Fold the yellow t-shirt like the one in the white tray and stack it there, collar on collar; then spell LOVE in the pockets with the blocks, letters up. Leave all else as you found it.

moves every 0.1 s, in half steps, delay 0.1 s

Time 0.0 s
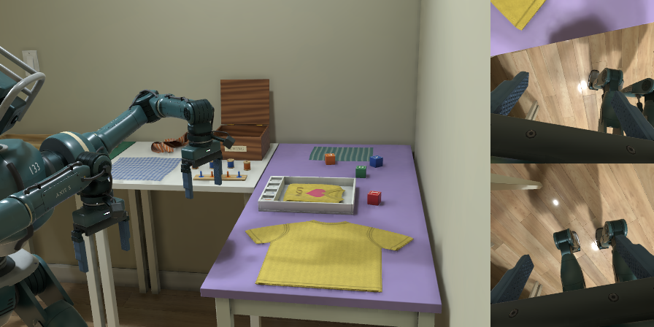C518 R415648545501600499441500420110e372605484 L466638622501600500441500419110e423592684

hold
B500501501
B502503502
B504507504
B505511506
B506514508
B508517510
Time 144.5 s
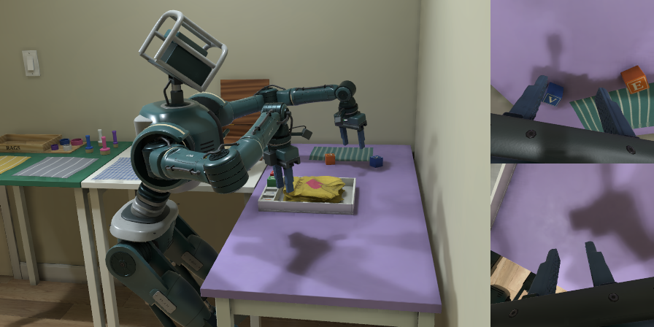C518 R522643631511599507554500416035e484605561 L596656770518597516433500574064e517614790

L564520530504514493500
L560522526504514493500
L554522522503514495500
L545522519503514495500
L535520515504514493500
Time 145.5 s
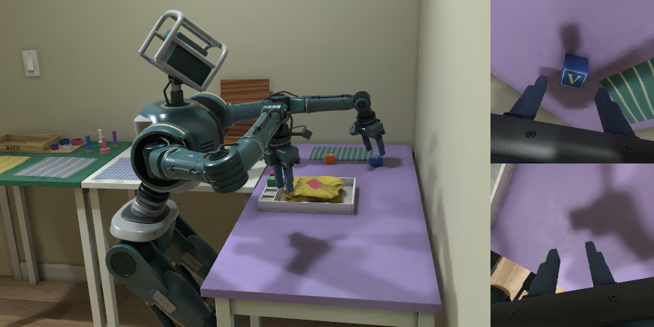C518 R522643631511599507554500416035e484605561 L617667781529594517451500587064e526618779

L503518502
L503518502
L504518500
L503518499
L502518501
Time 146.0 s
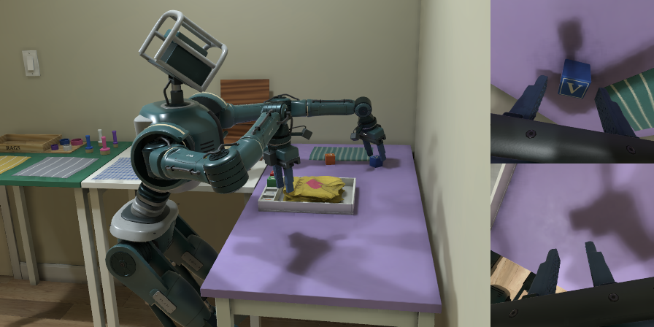C518 R522643631511599507554500416035e484605561 L618672781529594517451500587064e527620778

L501518503
L500516500
L500510500
hold
L500500500
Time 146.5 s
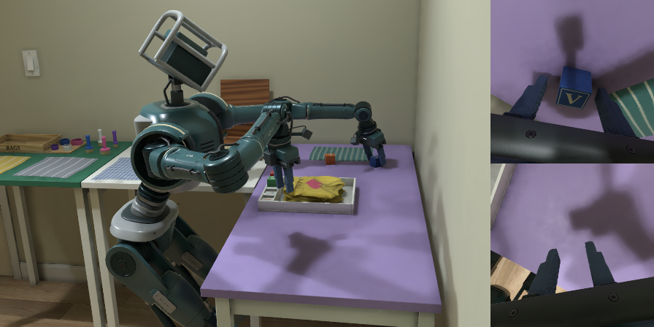C518 R522643631511599507554500416035e484605561 L618676782529594517451500587064e527622777

hold
L500500500500500500460
L500500500500500500460
L500500500500500500460
L500500500500500500460
L500500500500500500460
L500500500500500500464
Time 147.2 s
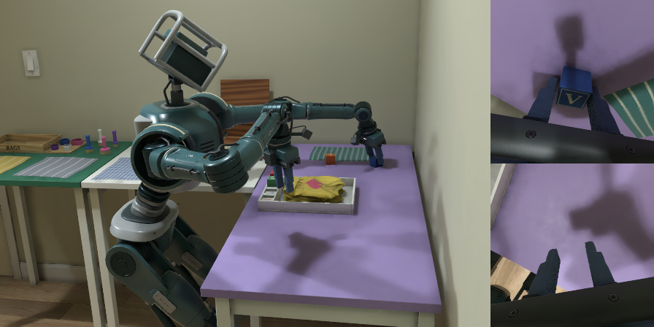C518 R522643631511599507554500416035e484605561 L618676782529594517451500587036e527622777

hold
hold
L500492500
L500482500500498500500
L500478500
L498478499500498500500
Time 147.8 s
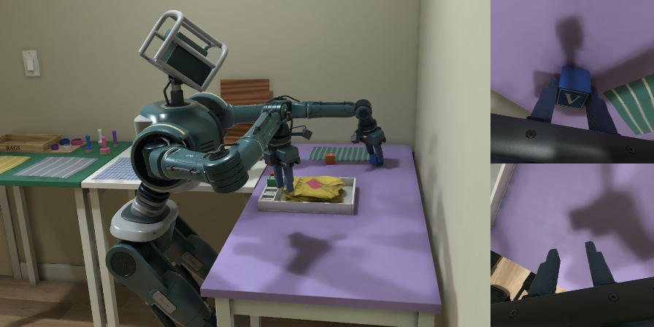C518 R522643631511599507554500416035e484605561 L618673782529594517450500587035e527621777

L497478498500496500500
L497476498
L496476500500498500500e496482507
L496476500500498500500
L495476497500496500500
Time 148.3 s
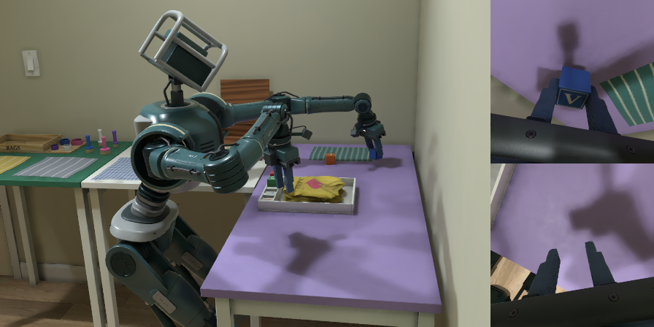C518 R522643631511599507554500416035e484605561 L617667781529594518448500585035e527618778

L496478495
L495480497500496500500
L493482496500496500500
L492482495500492500500
L487482494500484500500
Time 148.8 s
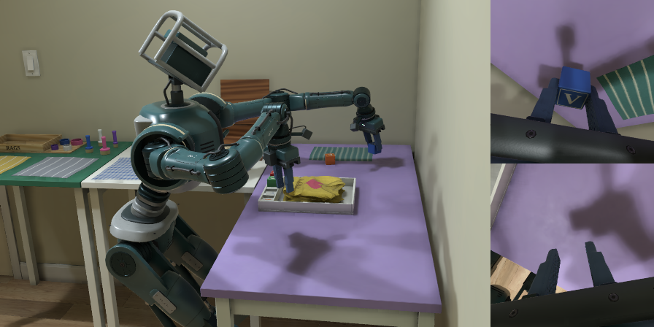C518 R522643631511599507554500416035e484605561 L615662780528594519445500583035e526615779

L483484489501478498500
L476486485500474500500
L471486479500472500500
L465486476500472500500
L457486471500472500500
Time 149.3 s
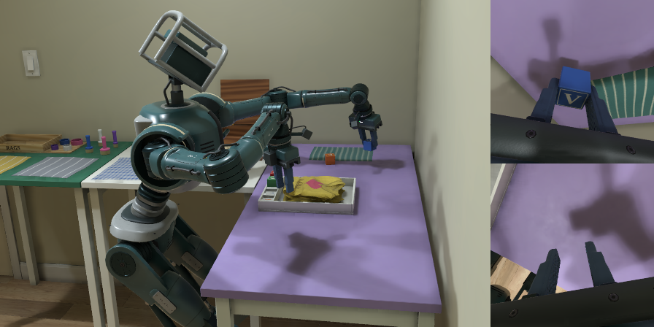C518 R522643631511599507554500416035e484605561 L609657776524594525427500569035e525614781

L452486467500472500500
L448486463499470502500
L445488460499470502500
L441490458500470500500
L438490456500468500500
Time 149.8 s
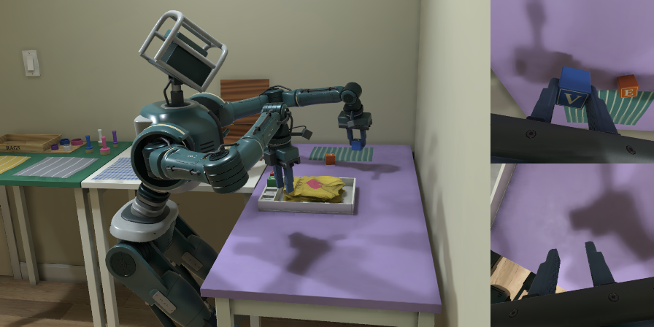C518 R522643631511599507554500416035e484605561 L595654766517594530411501546035e522613785

L437492453499468502500e495494504
L435494452499470502500e500492500
L434494454499468502500e501488498
L438496456499468502500e503478495
L441498456499468502500e500468496
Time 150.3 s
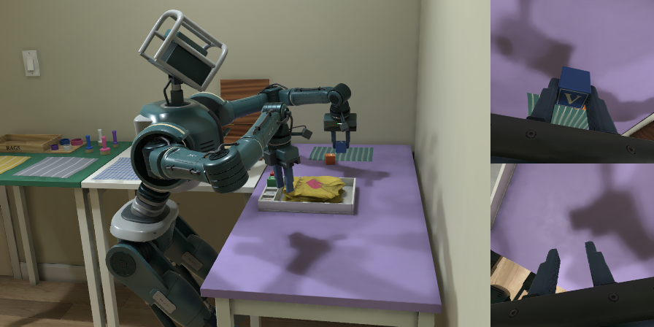C518 R522643631511599507554500416035e484605561 L578651753507594534402501518035e521612786

L441500456499466502500e503470492
L439500455500462500500e505470489
L435500452500460500500e503464488
L433500449499460502500e502458485
L430500446499460502500e503452481
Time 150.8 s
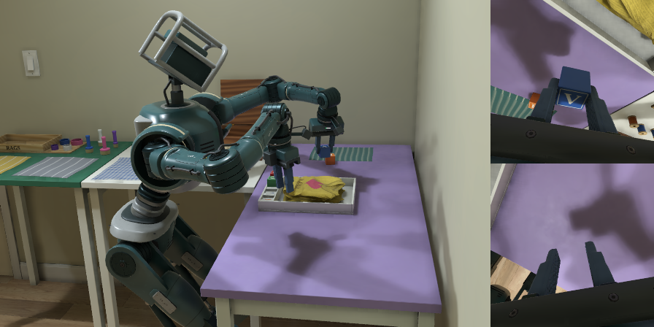C518 R522643631511599507554500416035e484605561 L561652740495594534401501483035e522603784

L426500444500462500500e503462483
L426502444500462500500e506476483
L426502444499460502500
L428500445497460501500
L431502448498462499500
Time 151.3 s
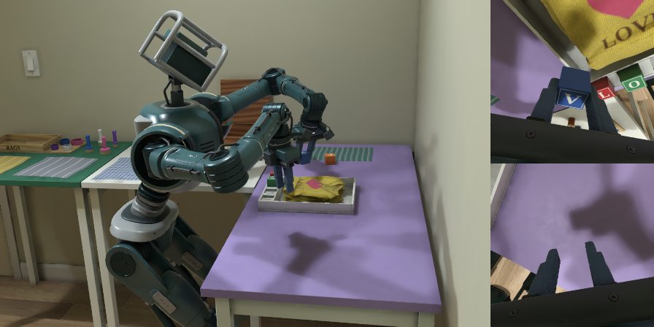C518 R522643631511599507554500416035e484605561 L539652723482594529416500445035e524594777

L435502450500462500500
L439502450499462502500
L443502455497464501500
L449502461498464499500e504488486
L456502465500464500500e503486488
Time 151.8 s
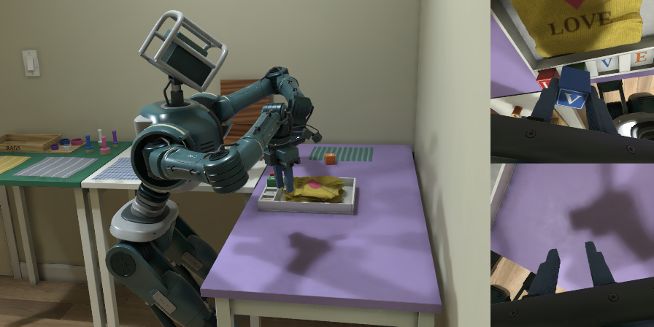C518 R522643631511599507554500416035e484605561 L524652711474594521437500422035e526593773

L464502470499466502500
L472502477499466502500e502506497
L480502483500468500500e501510506
L487502487498472499500e497502505
L489504491500480500500e499502506
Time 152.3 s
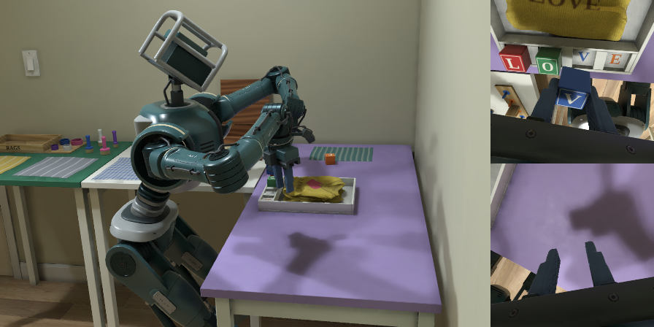C518 R522643631511599507554500416035e484605561 L515653704468594512465500406035e527592771

L492508495500490500500e501504503
L496514495500494500500
L498516496500496500500
L498518496500496500500
L495520497500496500500
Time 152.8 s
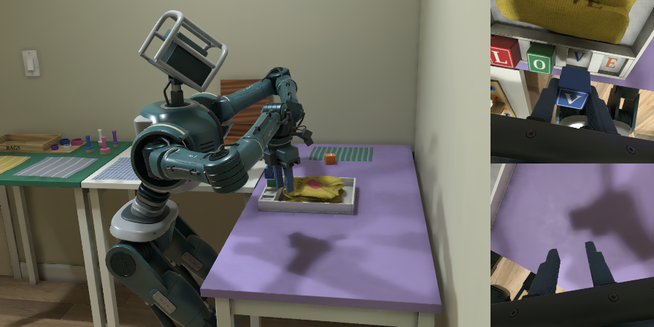C518 R522643631511599507554500416035e484605561 L514656703467594509474500404035e527593772

L497520498500496500500
L498520499500496500500
L499520497498496499500
L499520497498496499500
L498520499500496500500
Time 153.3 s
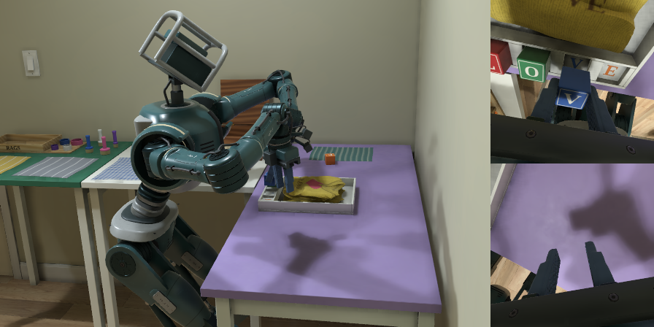C518 R522643631511599507554500416035e484605561 L513662702467594507478500403035e528596771

L498516499500496500500
L500508500
hold
hold
L500504500502500501500
L500508500
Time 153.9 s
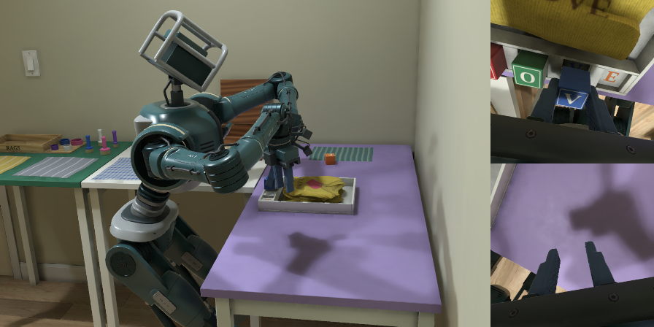C518 R522643631511599507554500416035e484605561 L513664702467594506480500402035e529597771

L501508498
L501506498
L500504500
hold
hold
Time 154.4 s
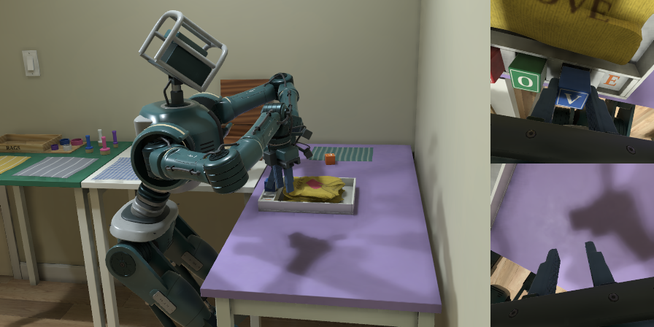C518 R522643631511599507554500416035e484605561 L513666702466594507480500402035e529598771

hold
L501500498
L501502498
L500504500
L500506500
L500506500
L500506500
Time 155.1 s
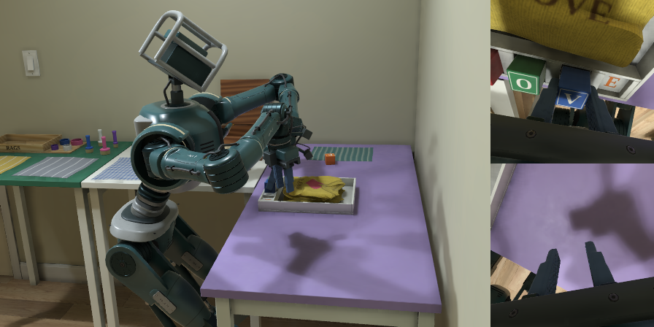C518 R522643631511599507554500416035e484605561 L513667702466594507480500402035e529598770

L500504500
L500504500
L500506500
L500506500
L500506500
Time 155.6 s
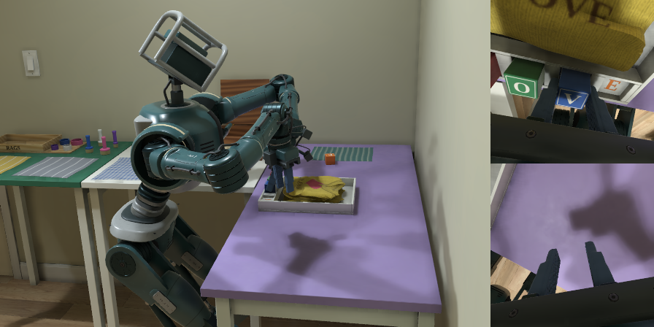C518 R522643631511599507554500416035e484605561 L513669702467594507480500402035e529599770

hold
L500502500
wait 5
L500500500500502500500
L500500500500502500510
L500500500500500500507
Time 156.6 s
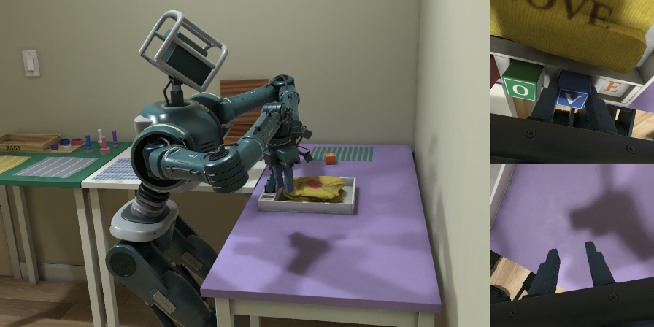C518 R522643631511599507554500416035e484605561 L513669702467594507479500402035e530600770

L500498500500500500508
hold
L500494500
L500492500
L500488500498500499500
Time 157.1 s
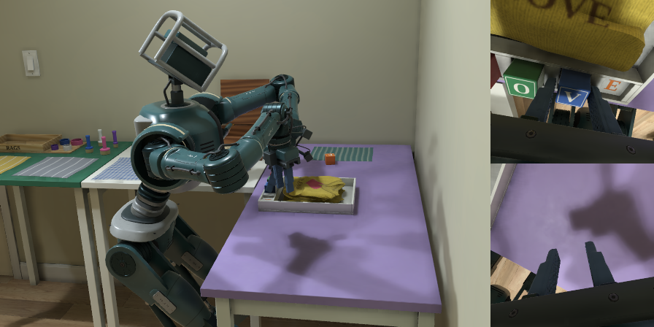C518 R522643631511599507554500416035e484605561 L513668702467594507479500402043e530599770

L500484500499502497500e496482500
L500478500499504497500
L502474501499504497500
L503470502499502497500
L502470501499502497500
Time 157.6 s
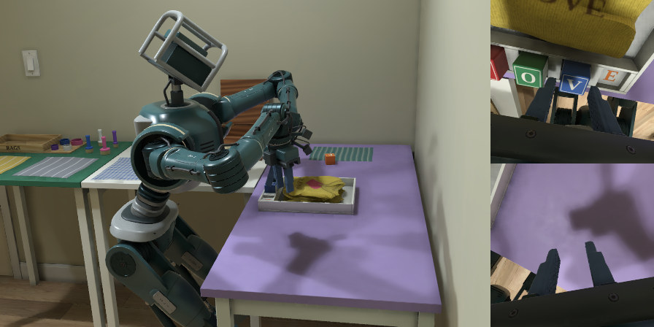C518 R522643631511599507554500416035e484605561 L513663702469595507477500403043e528596771

L502474501499504497500
L503478502499504497500
L507484507498510496503
L510488514496520495500
L517492525496526495505
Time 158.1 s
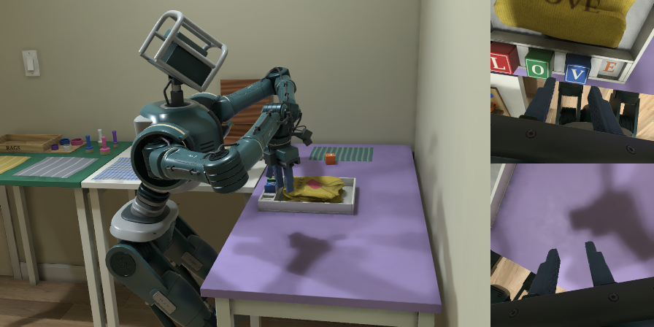C518 R522643631511599507554500416035e484605561 L515657703473596508470499405046e527593772

L526494538496528495500
L535494550496528495500
L543494560497528493500
L550494571497530493505e460512555
L554494579496530495500e454516558
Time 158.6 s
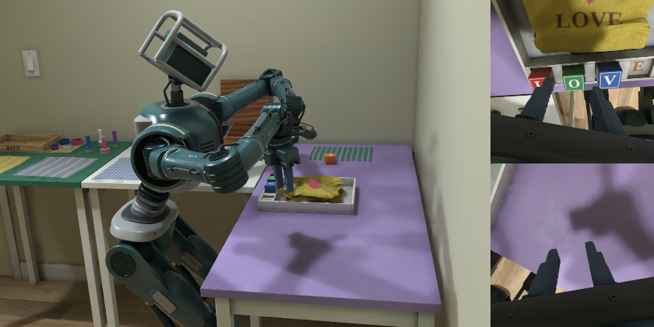C518 R522643631511599507554500416035e484605561 L524655716481598510446498416053e521596782

L557496583496528495500e453520553
L559496587496528495500
L558496588496530495505
L560498589497530493500
L558498584497530493500
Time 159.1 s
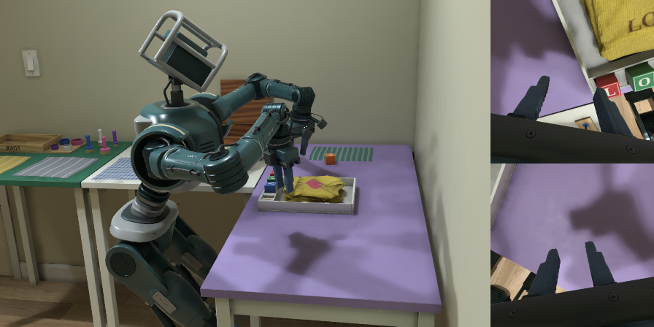C518 R522643631511599507554500416035e484605561 L539654740488599510424498435059e507602797

L556498580497530493500
L552500575496528495503
L548502570498528496500
L549504569497528498500
L551508570497526498500
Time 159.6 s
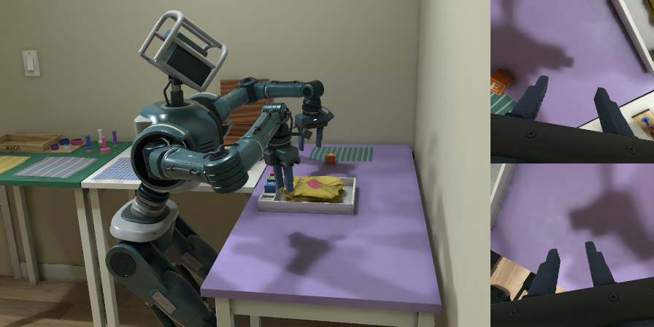C518 R522643631511599507554500416035e484605561 L555654764496600508408499460062e498608804

L551514572497524498500e493498503
L553520573494524499500
L551520570494526499500
L547524565497526498500
L544524558497524498500
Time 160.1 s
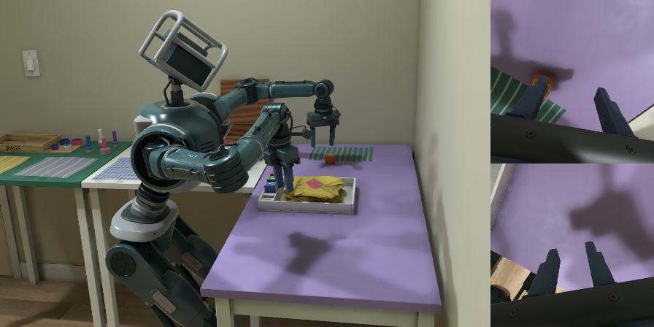C518 R522643631511599507554500416035e484605561 L567658782498600504402499480062e498608804

L537524549497524498500
L529524540497524498500
L521524527497522498500
L513522517497518498500
L506520506498512499500
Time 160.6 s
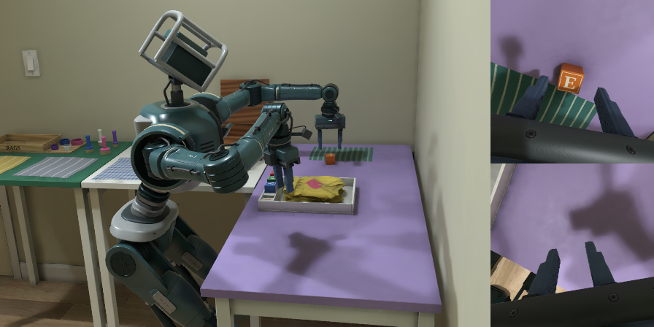C518 R522643631511599507554500416035e484605561 L575665794500600501400500502062e501609802

L502520501
L500520500
L500520500
L500520500
L500520500
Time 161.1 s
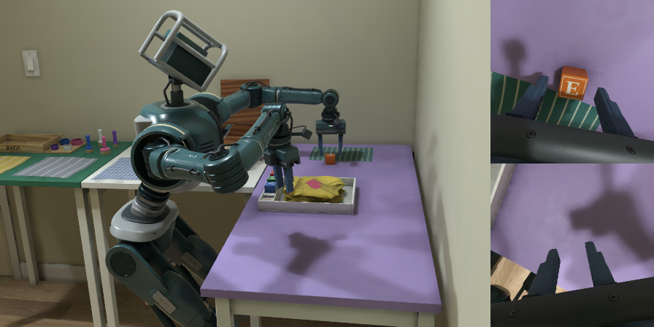C518 R522643631511599507554500416035e484605561 L575671794500600500400500505062e501611802

L500518500
L500518500
L500518500
L500514500
hold
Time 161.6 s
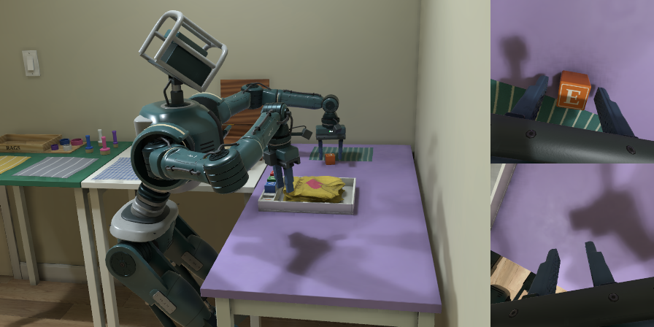C518 R522643631511599507554500416035e484605561 L575676794500600500400500505062e502612802

hold
hold
L500500500500500500460
L500500500500500500460
L500500500500500500460
L500500500500500500460
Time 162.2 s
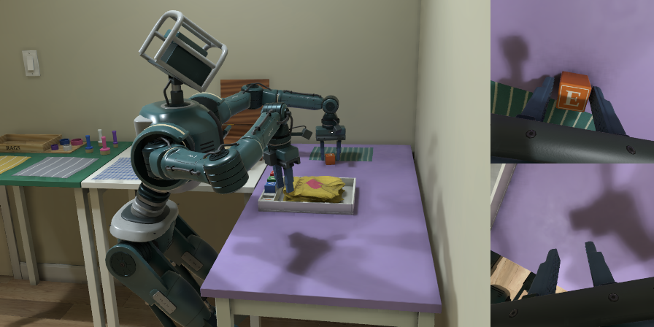C518 R522643631511599507554500416035e484605561 L575676794500600500400500505044e502612802

L500500500500500500461
hold
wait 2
L500490500
L500482500500498500500
L500476500
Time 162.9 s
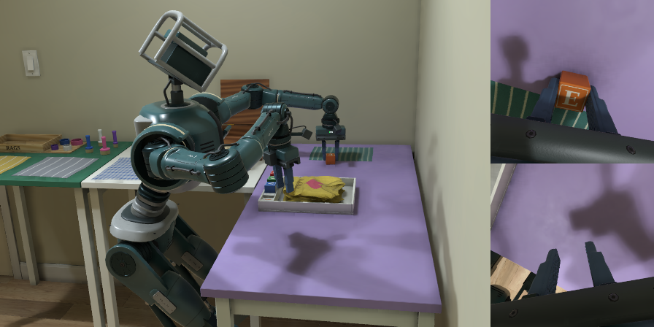C518 R522643631511599507554500416035e484605561 L575675794500600500400500505035e501612802

L498476499499496502500
L498474499
L498474499500496500500
L499472497500496500500
L498472496500496500500e497490501
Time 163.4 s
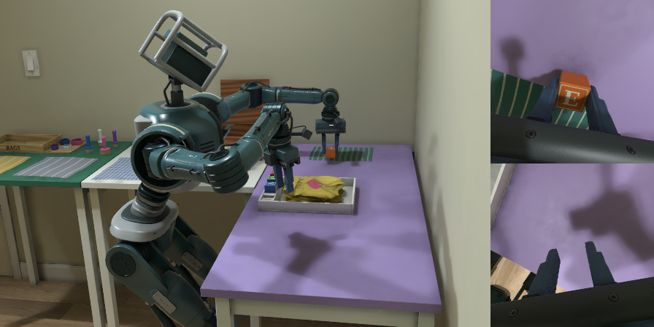C518 R522643631511599507554500416035e484605561 L575669794500600500400500502035e501611802

L498474496500496500500e494490501
L495476497500496500500e497488501
L496478495500496500500e497492501
L495478492500494500500
L492482490500490500500
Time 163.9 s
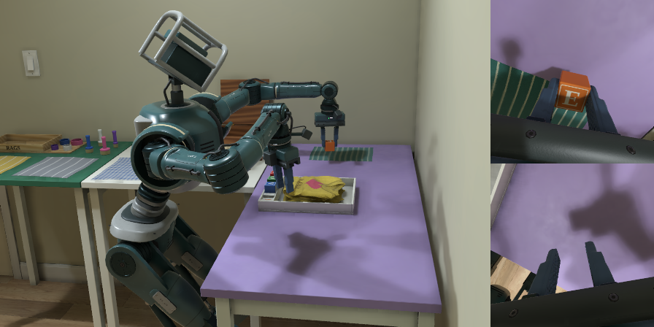C518 R522643631511599507554500416035e484605561 L574662793500600500400500498035e500608803

L490484486500484500500
L483484478500480500500
L478484467500480500500
L471486456500480500500
L465486447499478502500
